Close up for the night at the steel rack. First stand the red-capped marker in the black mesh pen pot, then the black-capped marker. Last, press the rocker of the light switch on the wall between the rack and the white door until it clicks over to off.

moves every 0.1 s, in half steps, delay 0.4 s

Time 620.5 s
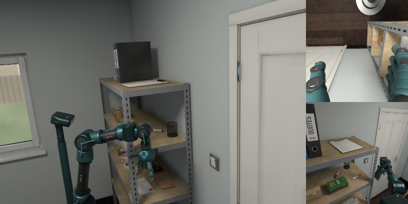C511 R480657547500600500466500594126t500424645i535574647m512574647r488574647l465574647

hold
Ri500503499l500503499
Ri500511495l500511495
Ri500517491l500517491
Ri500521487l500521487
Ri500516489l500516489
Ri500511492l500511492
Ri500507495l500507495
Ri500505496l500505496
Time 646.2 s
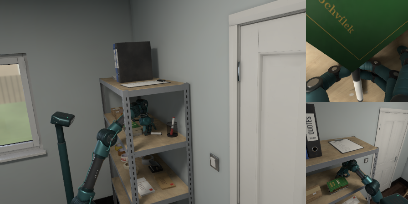C511 R479640666512599511532486594013t500480629i535581643m512511631r488512630l465586642

R537454492534550483500l500498501
R539456493539552482500
R541456494541550481500
R541456494545546482500l500498501
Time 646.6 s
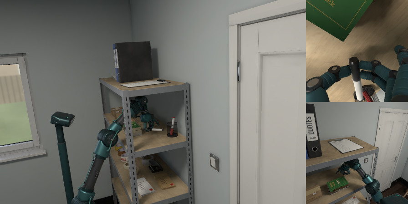C511 R484631664521596518549474583013t500481629i535578645m512511631r488512630l465584643

R541452494547544483500
R541450492548542486500
R541444494550540486500
R541440492552536487500
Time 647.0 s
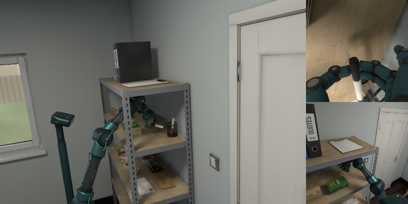C511 R491624664537588530567452557012t500481629i535577645m512511631r488512630l465583643

R540438496552534487500
R540438500553532490500
R542440503552528492500
R541444505551526495500
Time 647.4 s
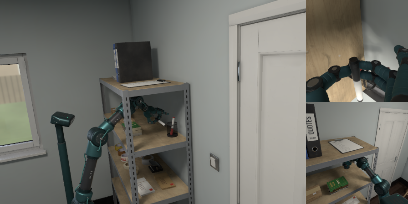C511 R501612662558569543572432512012t500481629i535577645m512511631r488512630l465581644

R538452508548522498500
R533460508545520500500
R530468507542516501500
R526480505535514502500
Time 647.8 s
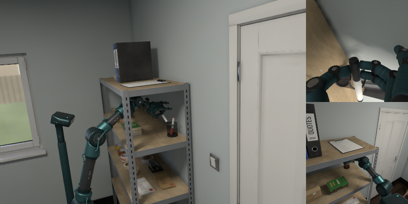C511 R510599662572548550567431472012t500481629i535577645m512511631r488512630l465581644

R522490504531512503500
R516496502525510501500
R511502498521508501500
R508504496515504501500
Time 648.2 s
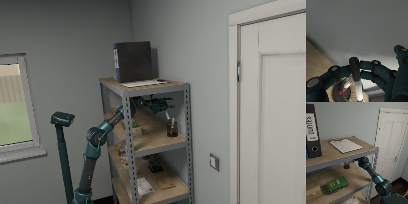C511 R516591664578534553562444445012t500481629i535577645m512511631r488512630l465581644

hold
hold
hold
hold
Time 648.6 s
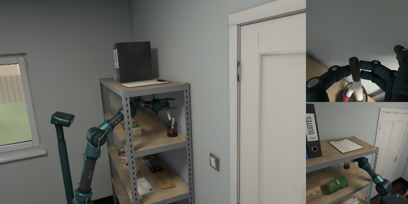C511 R519591664581526553559455432012t500481629i535577645m512511631r488512630l465581644

R501508496504504500500
R503520491511506500500
R504532484515508501500
R506542479516508502500
R504546478516510502500
R504550478519510501500
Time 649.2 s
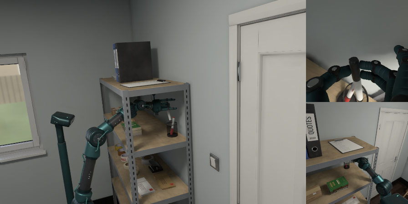C511 R520591664581525553558457431012t500481629i535577645m512511631r488512630l465581644

R502548482519508501500
R503544480516508502500
R504538484515508501500
R501532485515506501500
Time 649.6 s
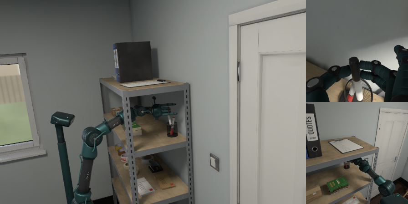C511 R521599660584520550554466423012t500481629i535577645m512511631r488512630l465581644

R502528490512504502500
R501522492510504502500
R502518494510504502500
R501514496508502501500t500505498m500495498r500496499l500499500
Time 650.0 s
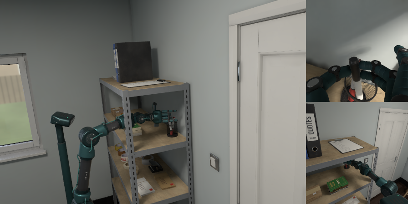C511 R521607656587514547550476417012t500481629i535577645m512511631r488512630l465581644

R501508498t500502499m500498499r500498499
Rt500499500m500501500r500501500l500501500
Rl500501500
Rt500499500m500501500
